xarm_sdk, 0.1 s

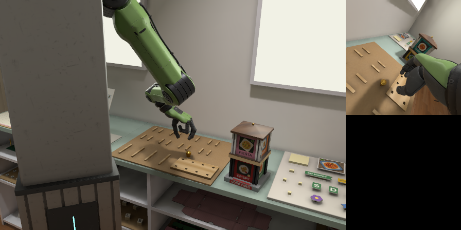R 223 -469 126, -3 -8 -100, -57 -82 8, 36, tips 15 21 124, 24 72 125, 6 72 125, -10 40 66. Base. Camera -930 -24 685, 89 -30 -35, -32 -95 1
arm.set_servo_cartesian([223.3, -469.5, 125.6, 175.3, -1.4, -34.8])
arm.set_gripper_position(316)
arm.move_thumb(15.1, 21.5, 124.1)
arm.move_index(23.6, 72.0, 125.2)
arm.move_middle(6.2, 72.3, 125.3)
arm.move_ring(-9.9, 40.3, 66.1)
base.move(0.0, 0.0, 0.0)

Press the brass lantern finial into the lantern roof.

arm.set_servo_cartesian([222.5, -470.2, 125.5, 175.3, -1.5, -34.8])
arm.set_gripper_position(319)
arm.move_thumb(15.3, 21.5, 124.8)
arm.move_index(23.6, 72.1, 125.2)
arm.move_middle(6.4, 72.3, 125.6)
arm.move_ring(-9.9, 40.4, 65.5)
base.move(0.0, 0.0, 1.3)
